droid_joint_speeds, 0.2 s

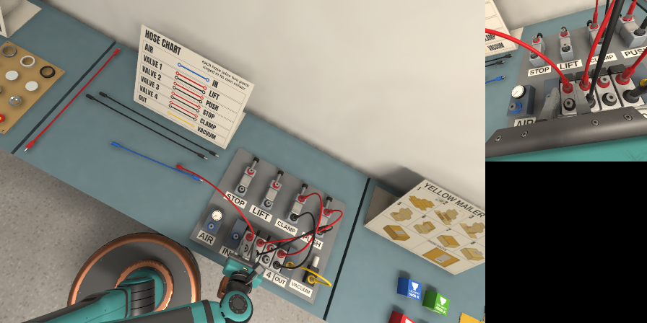R joints 40 -25 131 53 57 97, 474 -155 101, 73 27 -63, 34 -94 -1, 27. Base. Camera 369 -26 961, 33 9 -94, 68 -72 17

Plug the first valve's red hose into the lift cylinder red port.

[0.34, -0.19, -0.16, -0.11, 0.48, 0.05, 0.76, 0.000, 0.000, 0.00]
